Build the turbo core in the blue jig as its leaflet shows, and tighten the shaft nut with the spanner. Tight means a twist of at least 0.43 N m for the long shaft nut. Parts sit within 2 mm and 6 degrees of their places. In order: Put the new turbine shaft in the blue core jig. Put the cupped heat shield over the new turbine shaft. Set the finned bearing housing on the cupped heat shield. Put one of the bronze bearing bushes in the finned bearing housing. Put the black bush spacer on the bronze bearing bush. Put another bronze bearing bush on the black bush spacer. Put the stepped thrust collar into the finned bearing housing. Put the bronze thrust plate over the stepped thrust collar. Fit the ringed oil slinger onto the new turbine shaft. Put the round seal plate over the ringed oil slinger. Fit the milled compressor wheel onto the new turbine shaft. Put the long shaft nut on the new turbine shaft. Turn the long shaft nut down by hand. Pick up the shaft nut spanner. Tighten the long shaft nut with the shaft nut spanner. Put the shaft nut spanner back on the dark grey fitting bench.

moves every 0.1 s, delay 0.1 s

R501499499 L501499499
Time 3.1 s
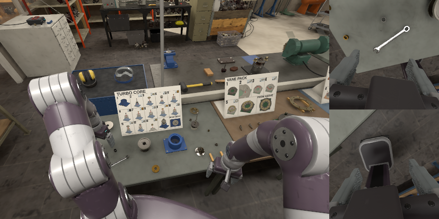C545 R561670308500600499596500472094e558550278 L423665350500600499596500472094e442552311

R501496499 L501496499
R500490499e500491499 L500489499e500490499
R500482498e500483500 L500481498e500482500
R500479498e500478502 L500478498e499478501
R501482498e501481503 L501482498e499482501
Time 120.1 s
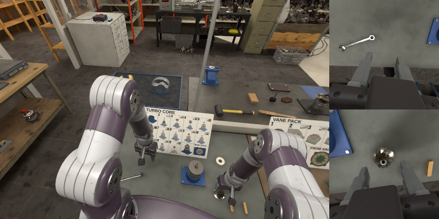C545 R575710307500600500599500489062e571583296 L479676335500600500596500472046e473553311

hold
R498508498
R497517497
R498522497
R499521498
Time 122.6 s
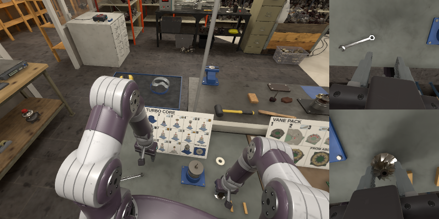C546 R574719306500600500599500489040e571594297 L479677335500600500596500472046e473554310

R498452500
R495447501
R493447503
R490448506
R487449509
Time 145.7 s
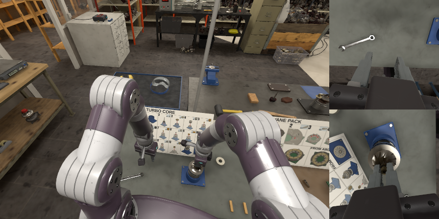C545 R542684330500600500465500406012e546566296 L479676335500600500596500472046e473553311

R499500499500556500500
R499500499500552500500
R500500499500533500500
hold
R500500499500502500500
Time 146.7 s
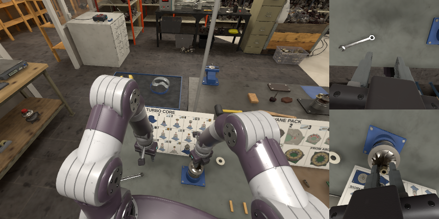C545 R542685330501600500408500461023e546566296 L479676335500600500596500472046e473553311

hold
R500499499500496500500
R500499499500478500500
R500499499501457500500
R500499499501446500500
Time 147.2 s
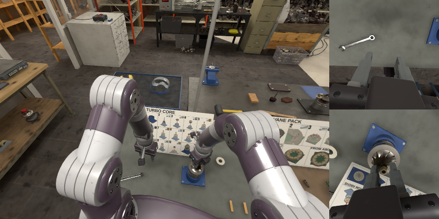C545 R542685330500600500418500442023e546566296 L479676335500600500596500472046e473553311

R500499499500444500500
R500499499500445500500
R500499499500445500500
R501499499500444499500
R501499499500444499500
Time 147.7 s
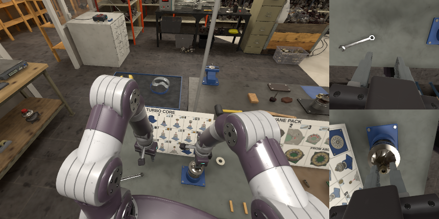C545 R542684330500600500504500400023e546566296 L479676335500600500596500472046e473553311

R500499499500444500500
R500500499500444500500
R500500499500444500500
R500499499500444499500
R500499499500444499500
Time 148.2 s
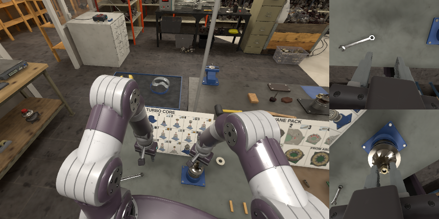C545 R542685330500600500587500450023e546566296 L479676335500600500596500472046e473553311

R500499499500444499500
R500500499500444500500
R500500498500444500500
R501499498500444500500
R501499499500444499500
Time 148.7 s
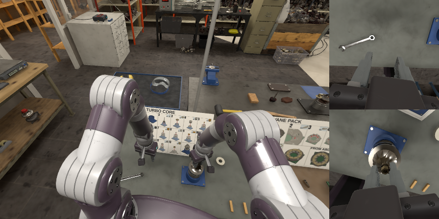C545 R542685330500600500588500547023e546566296 L479676335500600500596500472046e473553311

R500499499501444499500
R500499499501445500500
R500499499500444500500
R500500499500444499500
R500500499500444499500
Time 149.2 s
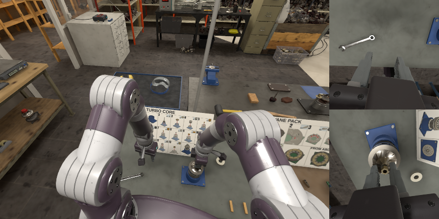C545 R542684330500600500508500600023e547566297 L479676335500600500596500472046e473553311

R500499499500444499500
R500499499500445500500
R500499499501448500500
R501499499501467500500
R501499499500486500500
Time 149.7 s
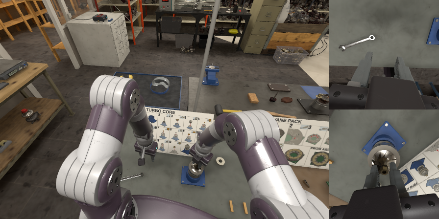C545 R542685330500600500423500563023e546566297 L479676335500600500596500472046e473553311

R500499498500498500500
R500499499500500500477
hold
hold
hold
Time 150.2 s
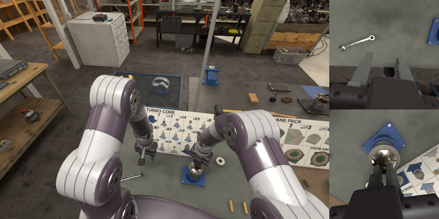C545 R542684330500600499419500559012e546566297 L479676335500600500596500472046e473553311

R500500499500504500500
R500500499500523500500
R500500499500543500500
R500500499500554500500
R500500499500555500500
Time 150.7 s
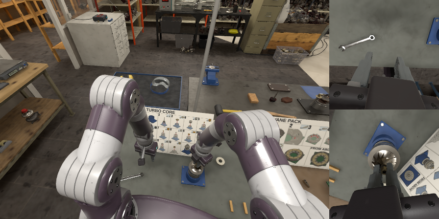C545 R542684330500600500450500587012e546566297 L479676335500600500596500472046e473553311

R501500498500556501500
R501500498500556501500
R500500498500555501500
R500500498500556500500
R500500498500556501500
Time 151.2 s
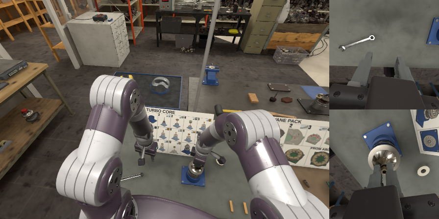C545 R542684330500600500537500593012e546566297 L479676335500600500596500472046e473553311

R500500499500555501500
R500500499500555501500
R500500498500556501500
R500500498500556501500
R500500498500556501500
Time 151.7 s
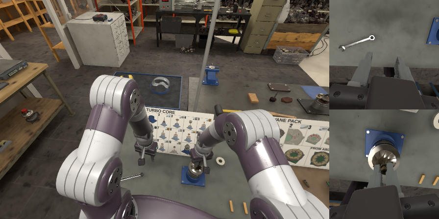C545 R542684330500600500598500519012e546566297 L479676335500600500596500472046e473553311

R500500498500556501500
R500500498500556501500
R499500499500556501500
R499500499500556501500
R499500499500555501500
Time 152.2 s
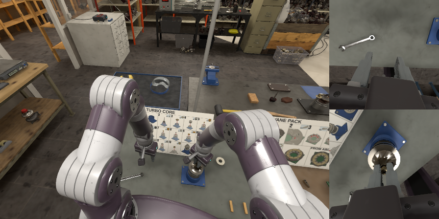C545 R542685330501600500560499420012e546566297 L479676335500600500596500472046e473553311

R500500499501555501500
R500500499501556501500
R499500499501557501500
R499500499501556501500
R500500499501555501500
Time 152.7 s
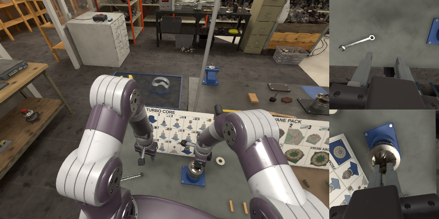C545 R542685330501600500464500407012e546566297 L479676335500600500596500472046e473553311

R500500499500555501500
R500500499500552501500
R499500499500534500500
R499500499501514500500
hold
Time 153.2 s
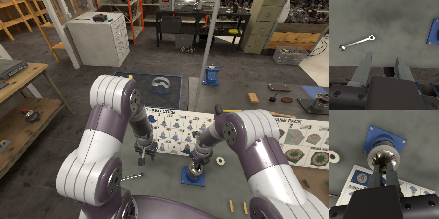C545 R542685330500600500408500460012e546566297 L479676335500600500596500472046e473553311

hold
R500500500500499500511
hold
hold
hold
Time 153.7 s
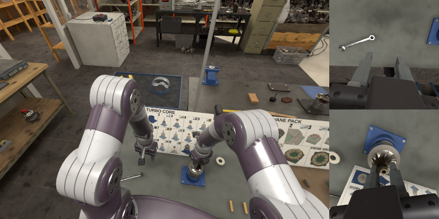C545 R542685330501600500408500461023e546566297 L479676335500600500596500472046e473553311

R500499498500496500500
R500499498500478500500
R500499499500457500500
R501499499500447500500
R501499499500444500500
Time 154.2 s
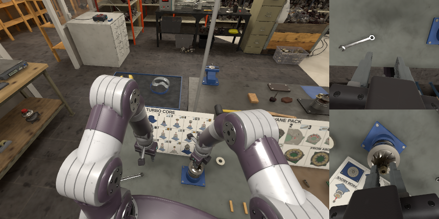C545 R542685330500600500431500428023e546566297 L479676335500600500596500472046e473553311

R500499499500444500500
R500499499500444500500
R500499499500444500500
R500499499500444500500
R500500499500444499500
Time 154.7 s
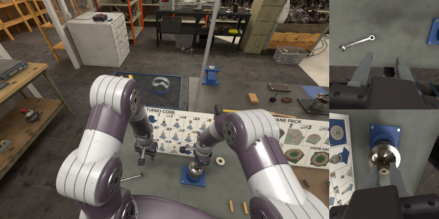C545 R542685330500600500524500403023e546566297 L479676335500600500596500472046e473553311

R500500499501444499500
R500499499500444500500
R500499498500444500500
R501499499500445500500
R501499499500445499500
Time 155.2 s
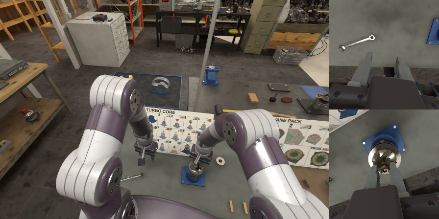C545 R542685330500600500595500469023e546566297 L479676335500600500596500472046e473553311

R500499499500444499500
R500500498500444499500
R500500499500444500500
R500499499500444500500
R500499499500444500500
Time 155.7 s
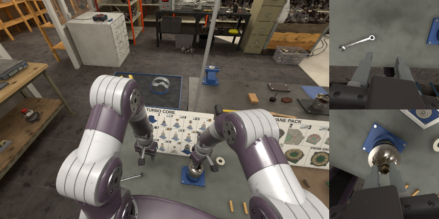C545 R542685330500600500583500556023e546566297 L479676335500600500596500472046e473553311

R500499499501444499500
R500499499501444499500
R500499498500444499500
R501499499500445500500
R501499499500445500500
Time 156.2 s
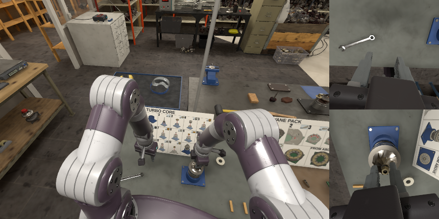C545 R542685330500600500487500599023e546566297 L479676335500600500596500472046e473553311

R500500499500444499500
R500500499501448499500
R500499499501466500500
R500499499500487500500
R500499499
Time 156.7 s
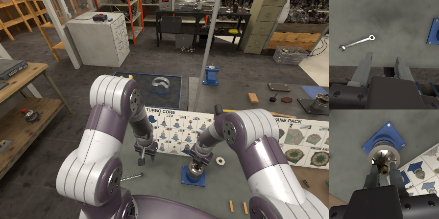C545 R542685330500600500420500560023e546566297 L479676335500600500596500472046e473553311

R500499499500500500477
hold
hold
hold
R500499499500504500500
R500499499500523500500
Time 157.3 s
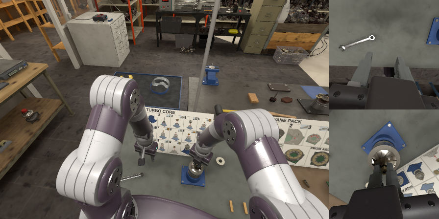C545 R542685330500600500419500559012e546566297 L479676335500600500596500472046e473553311

R500499499500543501500
R500499499500554501500
R500499499500556501500
R500499499500556500500
R500499498500556500500
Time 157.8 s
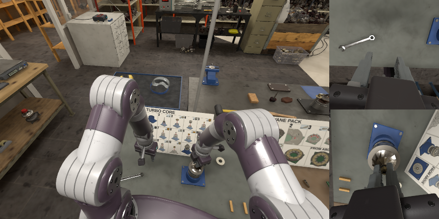C545 R542685330500600500478500597012e546566297 L479676335500600500596500472046e473553311

R500499498500556501500
R500500498500556501500
R501500498500556501500
R500500498500556501500
R500500498500555501500
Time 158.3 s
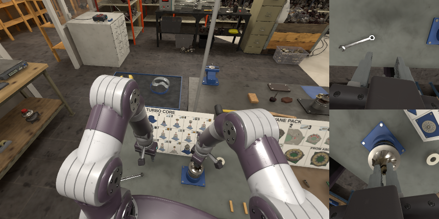C546 R542685330500600500571500571012e546566297 L479676335500600500596500472046e473553310

R500500498499556501500
R500500498499556501500
R500500498500556501500
R500500498500556501500
R500500498500556501500
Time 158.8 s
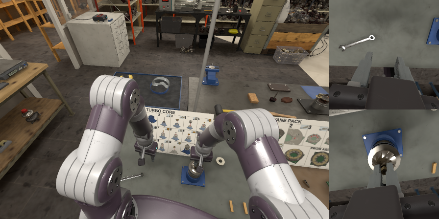C546 R542685330500600500598500478012e546566297 L479676335500600500596500472046e473553310

R499500499500556501500
R499500499500556501500
R499500499500555501500
R500500499500556501500
R500500499500556501500
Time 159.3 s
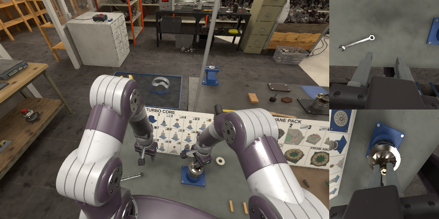C545 R542685330501600500534500406012e546566298 L479676335500600500596500472046e473553311

R499500499501556501500
R499500499501556501500
R500500499501555501500
R500500499500555501500
R500500499500552501500
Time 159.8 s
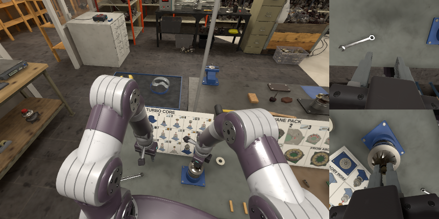C545 R542685330500600500438500421012e546566298 L479676335500600500596500472046e473553311

R499499499500534500500
hold
hold
hold
R500499499500500501511
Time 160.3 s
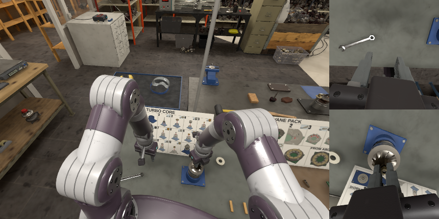C546 R542685330501600500408500461012e546566298 L479676335500600500596500472046e473553311

hold
hold
hold
R500500499501488500500
R500500499501466499500
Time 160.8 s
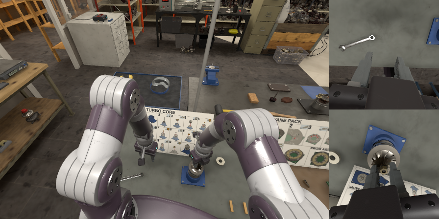C545 R542685330500600500408500461023e546566298 L479676335500600500596500472046e473553311

R500499498500450499500
R500499499500445500500
R501499499500445500500
R501500499500445500500
R500499499500444499500
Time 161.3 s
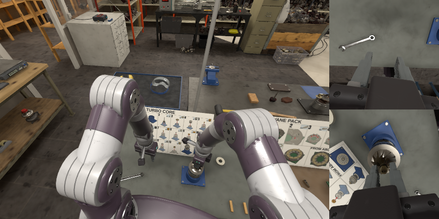C545 R542685330500600500465500406023e546566298 L479676335500600500596500472046e473553311

R500499499500444499500
R500499498500444500500
R500500498500444500500
R500499499500444500500
R500499499500444499500
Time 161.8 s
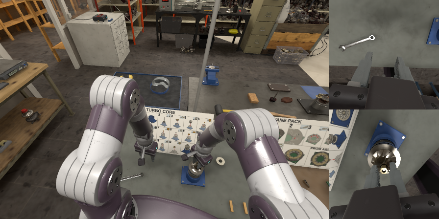C545 R542685330500600500561500420023e546566298 L479676335500600500596500472046e473553311

R501499499500444499500
R500500499500445500500
R500500499500444500500
R500499499500444499500
R500499499500444499500
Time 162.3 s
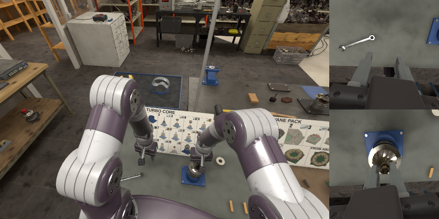C545 R542685330500600500600500509023e546566298 L479676335500600500596500472046e473553311

R500499499500444500500
R501499498500445500500
R501499499501445499500
R500499499501444499500
R500499499500444500500
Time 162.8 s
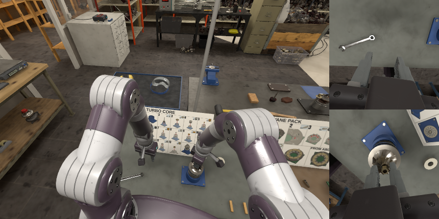C545 R542685330500600500546500589023e546566298 L479676335500600500596500472046e473553311

R500499498500444500500
R500500499500444499500
R500500499500444499500
R500499499500444500500
R501499499501457500500
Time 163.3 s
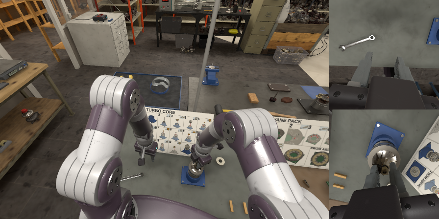C545 R542685330500600499449501586023e546566298 L479676335500600500596500472046e473553311

R501499499501478500500
hold
R500499499500499500500
R500499499500500500477
hold
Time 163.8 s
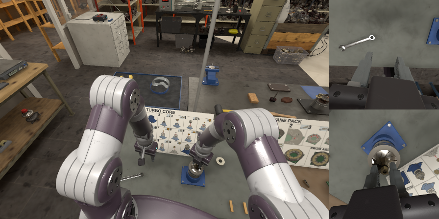C545 R542685330500600500420500560023e546566298 L479676335500600500596500472046e473553311

hold
hold
R500499499500512500500
R500499499500533500500
R500499499500549500500
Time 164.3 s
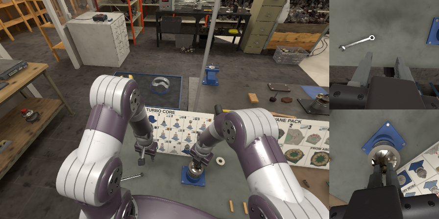C545 R542685330500600500424500564012e546566298 L479676335500600500596500472046e473553311

R500499498500555501500
R500499498500556501500
R500499498500556501500
R500499499500557501500
R500500499500556501500
